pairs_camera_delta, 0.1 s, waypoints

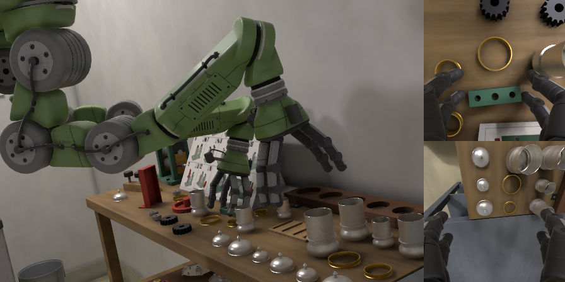R 157 69 934, 37 92 10, 81 -37 46, 126, tips 18 -74 147, 18 74 147, -18 74 147, -18 -74 147. L 39 175 1418, -18 98 -2, -45 -7 89, 87, tips 18 52 147, 18 -51 146, -18 -53 147, -18 49 147. Base. Camera 430, -17 -97 -16

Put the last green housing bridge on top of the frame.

R: position x=+0 y=+0 z=+0 rotation rx=-0.3 ry=+0.0 rz=+0.0 index index_x=+0 index_y=+0 index_z=+0 middle middle_x=+0 middle_y=+0 middle_z=+0 ring ring_x=+0 ring_y=+0 ring_z=+0 | L: position x=-1 y=-8 z=-1 thumb thumb_x=+0 thumb_y=+0 thumb_z=+0 index index_x=+0 index_y=+0 index_z=+0 middle middle_x=+0 middle_y=-2 middle_z=-1 ring ring_x=+0 ring_y=+3 ring_z=+0 | base forward=+0 left=+0 turn_left=+0.0
